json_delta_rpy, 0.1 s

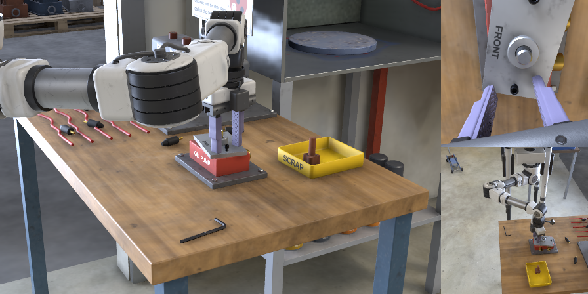R 700 -20 75, 1 0 -100, 97 23 1, 44. Base. Camera 111 -1075 528, 45 82 -36, 88 -48 1

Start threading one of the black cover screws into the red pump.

{"arm": {"grip": 0.03}}
